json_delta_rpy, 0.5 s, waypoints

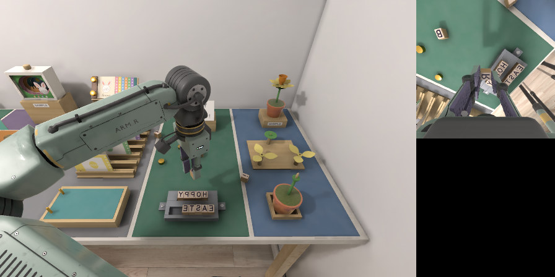R 580 95 95, 1 0 -100, -77 -63 -1, 21. Base. Camera 240 11 513, 75 10 -66, 13 -99 0

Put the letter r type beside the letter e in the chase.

{"arm": {"position": {"x": -83.4, "y": 33.8, "z": -17.6}, "rotation": {"roll": -0.3, "pitch": 0.8, "yaw": -31.4}, "grip": 0.14}, "base": {"forward": -0.2, "left": 0.0, "turn_left": 0.0}}
